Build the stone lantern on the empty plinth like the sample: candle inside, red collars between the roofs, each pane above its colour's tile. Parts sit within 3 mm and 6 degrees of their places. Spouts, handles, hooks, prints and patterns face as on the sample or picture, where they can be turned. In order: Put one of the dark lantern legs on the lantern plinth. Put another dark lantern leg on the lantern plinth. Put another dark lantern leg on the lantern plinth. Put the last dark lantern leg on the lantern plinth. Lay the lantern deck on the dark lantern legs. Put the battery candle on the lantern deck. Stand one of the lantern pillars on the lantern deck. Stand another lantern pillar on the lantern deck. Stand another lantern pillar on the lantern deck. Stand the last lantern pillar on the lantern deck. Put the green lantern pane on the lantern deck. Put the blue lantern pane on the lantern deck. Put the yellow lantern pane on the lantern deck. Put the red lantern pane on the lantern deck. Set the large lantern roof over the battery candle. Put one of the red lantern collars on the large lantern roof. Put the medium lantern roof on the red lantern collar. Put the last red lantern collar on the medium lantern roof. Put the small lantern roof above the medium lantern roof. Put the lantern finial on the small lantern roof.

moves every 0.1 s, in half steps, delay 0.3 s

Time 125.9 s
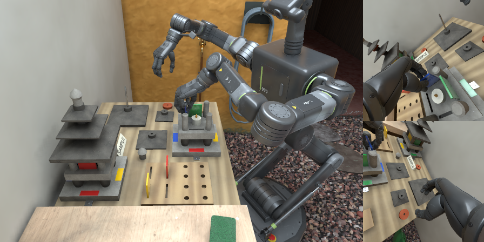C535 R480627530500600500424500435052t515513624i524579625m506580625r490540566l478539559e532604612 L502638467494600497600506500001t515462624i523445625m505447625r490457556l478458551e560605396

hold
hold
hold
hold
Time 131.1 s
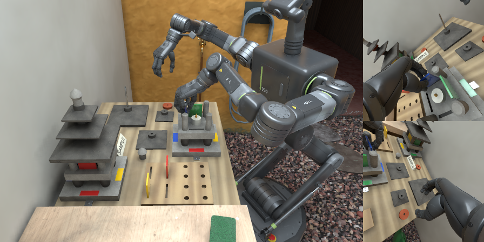C535 R480627530500600500424500435052t515513624i524579625m506580625r490540566l478539559e532603612 L502639467494600497600506500001t514462624i524445625m507447624r490457556l478458551e560605396

hold
hold
hold
hold
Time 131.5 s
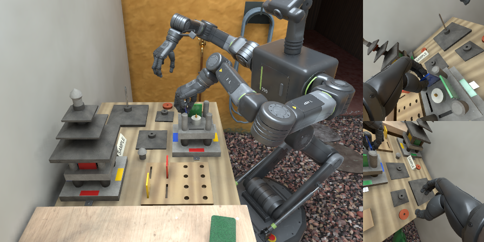C535 R480627530500600500424500435052t515513624i524579625m506580625r490540566l478539559e532603612 L502639467494600497600506500001t515462624i524445625m507447624r490457556l478458551e560605396

hold
hold
hold
hold
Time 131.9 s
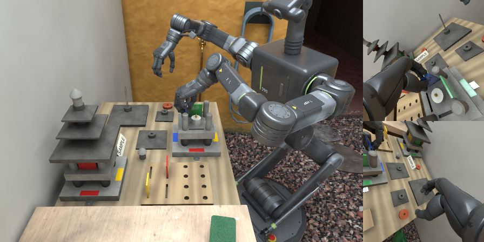C535 R480627530500600500424500435052t515513624i524579625m506580625r490540566l478539559e532603612 L502639467494600497600506500001t515462624i524445625m507447624r490457556l478458551e560605396

hold
hold
hold
hold
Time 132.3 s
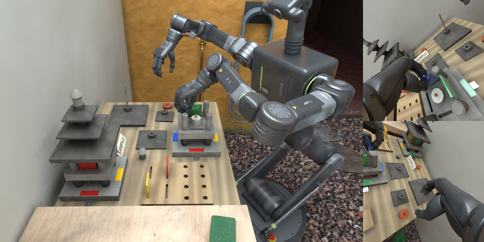C535 R480627530500600500424500435052t515513624i524579625m506580625r490540566l478539559e532603612 L502639467494600497600506500001t515462624i524445625m507447624r490457556l478458551e560605396

hold
hold
L502506498
L502500498
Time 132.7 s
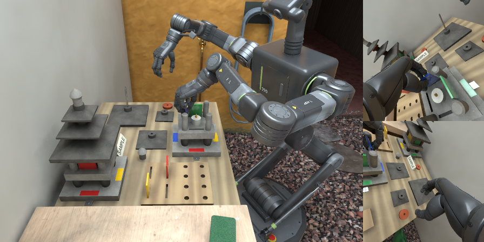C535 R480627530500600500424500435052t515513624i524579625m506580625r490540566l478539559e532603612 L502639467494600497600506500001t515462624i524445625m507447624r490457556l478458551e560605396

L500494500
L502490500
L502488500
L504492498
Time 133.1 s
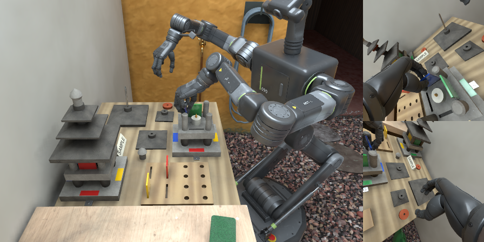C535 R480627530500600500424500435052t515513624i524579625m506580625r490540566l478539559e532604612 L502639467494600497600506500001t515462624i524445625m507447625r490457556l478458551e560605396

hold
hold
hold
L502500500498502500500
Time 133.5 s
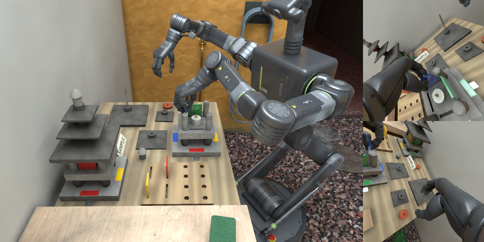C535 R480627530500600500424500435052t515513624i524579625m506580625r490540566l478539559e532603612 L502637467495600497600505500001t515462624i524445625m507446625r490457556l478458551e560604396

L500502502492506498500
L500506504492508496500
L500508502
L502512500
L502510498
L504510498
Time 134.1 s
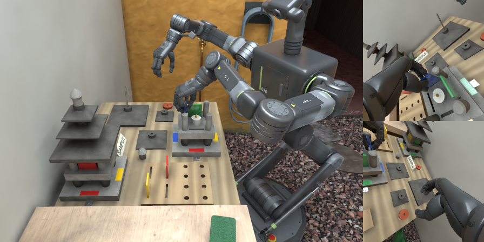C535 R480627530500600500424500435052t515513624i524579625m506580625r490540566l478539559e532603612 L501638468496600494600504496001t515462624i524445625m507446625r490457556l478458551e559604397

L502510498
L502512500
L502508500
L502498498
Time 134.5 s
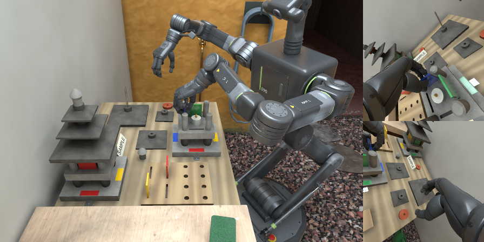C535 R480627530500600500424500435052t515513624i524579625m506580625r490540566l478539559e532603612 L501640467496600493600503496001t515462624i524445625m507446625r490457556l478458551e559605397

hold
L502498498
hold
hold
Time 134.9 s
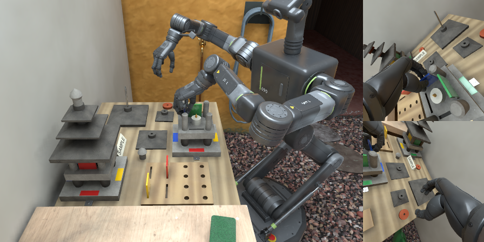C535 R480627530500600500424500435052t515513624i524579625m506580625r490540566l478539559e532603612 L501641468496600493600503496001t515462624i524445625m507446625r490457556l478458551e559606397

hold
hold
hold
hold
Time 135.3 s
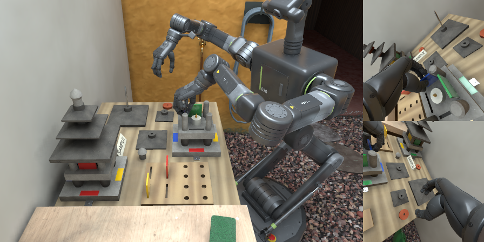C535 R480627530500600500424500435052t515513624i524579625m506580625r490540566l478539559e532603612 L501641468496600493600503496001t515462624i524445625m507446625r490457556l478458551e559606397

hold
hold
hold
hold
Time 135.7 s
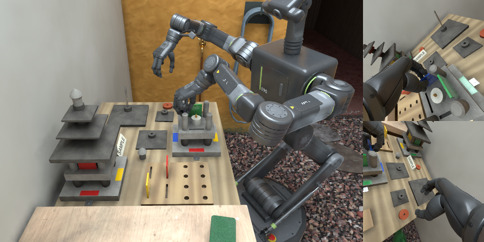C535 R480627530500600500424500435052t515513624i524579625m506580625r490540566l478539559e532603612 L501641467496600493600503496001t515462624i524445625m507446625r490457556l478458551e559606397

hold
hold
Lt502484495i498506498m499508496
hold
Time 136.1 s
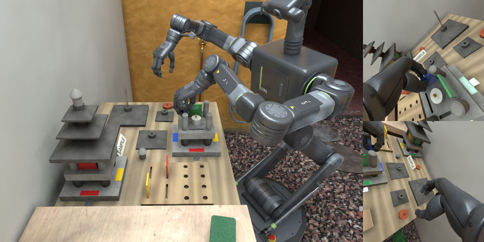C535 R480627530500600500424500435052t515513624i524579625m506580625r490540566l478539559e532603612 L501641467496600493600503496001t515462624i524445625m507446625r490457556l478458551e559606397

Lt501492498i499503499m499504498
L502498500t500500499i501500500m501500500
Lt500501500i501499500m500499500
Lt500502500i500498500m500498500
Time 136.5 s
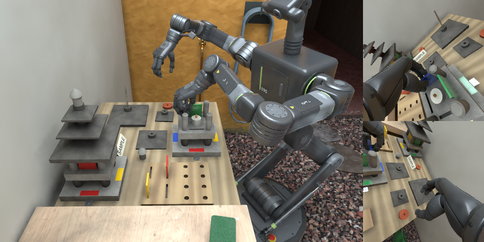C535 R480627530500600500424500435052t515513624i524579625m506580625r490540566l478539559e532603612 L501641467496600493600503496001t515462624i524445625m507446625r490457556l478458551e559606397

L504496500t500502500i500498500m500498500
Lt500502500i500497500m500497500
L504494498t500506500i500494500m500492500r500500503l500501503
L502492498t500505500r500501504
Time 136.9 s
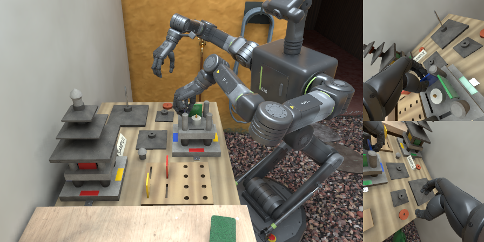C535 R480627530500600500424500435052t515513624i524579625m506580625r490540566l478539559e532603612 L501641468496600493600503496005t515464625i525444625m507445625r490457556l478458551e559606397

L502480498r500502507l501502506
L502462500l500501504
L502450498i499499500r500500504l500500503
L500444496r500500502l500500502
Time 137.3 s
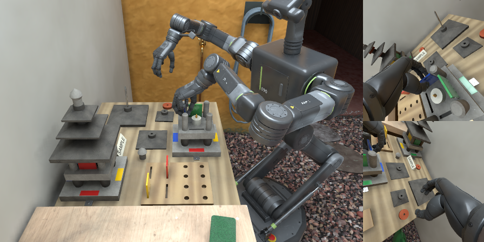C535 R480627530500600500424500435052t515513624i524579625m506580625r490540566l478539559e532603612 L501641467496600493600503496016t515469625i524438625m507438625r490458558l478459553e559605397

L494446480r500500502
L484452458
L472462430502498502500l500500501
L463472410r500500501
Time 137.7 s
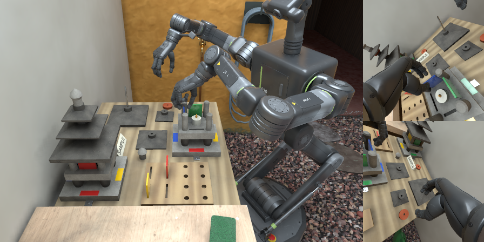C535 R480627530500600500424500435052t515513624i524579625m506580625r490540566l478539559e532603612 L501632467496600493600503496019t515470624i524437625m507436625r490459564l478460557e559601398

L459486398502498500500e532504460
L459500396502498500500
L459512398502498502500l501501501
L461524400502498502500
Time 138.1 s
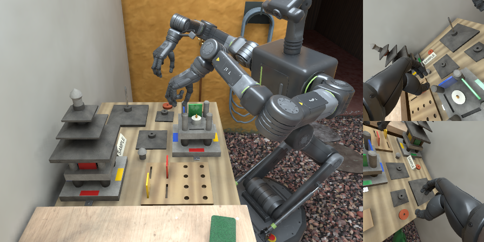C535 R480627530500600500424500435052t515513624i524579625m506580625r490540566l478539559e532603612 L495624455496600494600504496019t515470624i523436625m507436625r490459565l478460559e564599393

L461534400502498502500
L463544404502498500500
L465552406502496500500
L467558410502496502500
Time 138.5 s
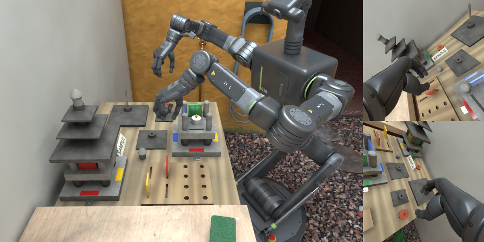C535 R480627530500600500424500435052t515513624i524579625m506580625r490540566l478539559e532603612 L486627435496600496600504498019t515470624i523436625m507436625r490459566l479461559e569603386

L468562414502498502500e514532488
L470568420502498502500e510532492
L474570426502498502500e506534496
L478572434502498502500e502536500
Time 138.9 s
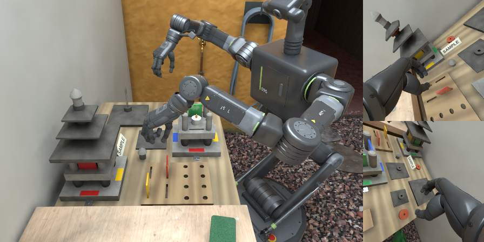C535 R480627530500600500424500435052t515513624i524579625m506580625r490540566l478539559e532604612 L478637416496600497600504500019t515470624i523436625m507436625r490459566l479461560e573610382

L484562452
L492552474
L500536492
L502520498
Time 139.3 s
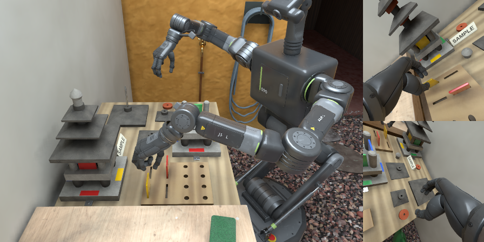C535 R480627530500600500424500435052t515513624i524579625m506580625r490540566l478539559e532604612 L472651401496600499600504501019t515470624i523436625m507436625r490459566l479461560e574617381

L502508498
L502502500
hold
hold
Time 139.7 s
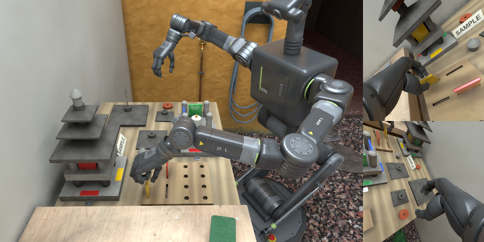C535 R480627530500600500424500435052t515513624i524579625m506580625r490540566l478539559e532604612 L471660397495600499600505501019t515470624i523436625m507436625r490459566l479461560e574621381

hold
hold
hold
L502496498
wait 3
Lt500495500i500504500m500505500
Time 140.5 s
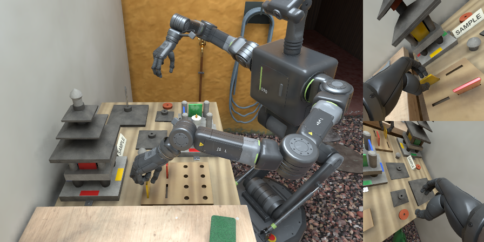C535 R480627530500600500424500435052t515513624i524579625m506580625r490540566l478539559e532604612 L471660397495600499600505501019t515470624i523436625m507436625r490459566l479461560e574622381

L504500500
Lt500495500i500504500m500505500
Lt500495500i500505500m500505500
L502498498t500495500m500505500
Lt500495500i500505500m500505500
Lt500499500i500505500
